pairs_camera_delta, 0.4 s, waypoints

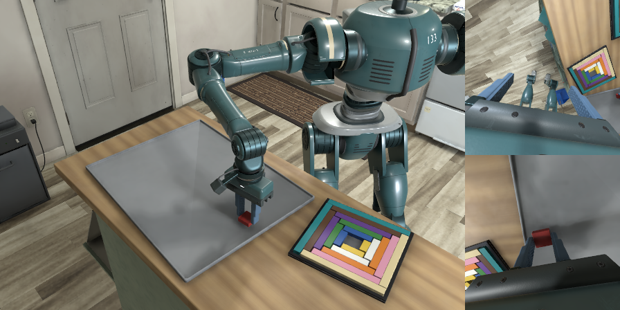R 37 145 988, 1 81 59, -76 -38 53, 33. L 598 -58 790, 0 81 59, -99 9 -12, 110. Base. Camera 1602, 0 -81 -59

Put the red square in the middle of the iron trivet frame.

R: position x=+141 y=+4 z=-41 rotation rx=+0.3 ry=-3.1 rz=-2.1 grip=-6 | L: position x=+0 y=+0 z=+0 | base forward=+0 left=+0 turn_left=+0.0
